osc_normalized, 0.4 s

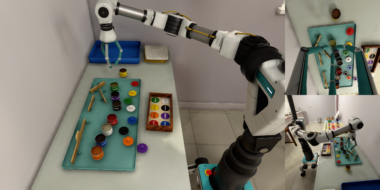R 680 -400 182, -1 0 -100, -80 60 1, 28, tips 0 -20 199, 18 10 200, -18 10 200. Base. Camera 482 488 753, 2 -74 -67, -100 -3 0

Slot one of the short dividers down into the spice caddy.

[-0.005, -0.001, -0.209, 0.000, 0.000, 0.000, 0.68, 0.000, 0.000, 0.000, 0.000, 0.000, 0.000, 0.000, 0.000, 0.000, 0.000, 0.000, 0.000]
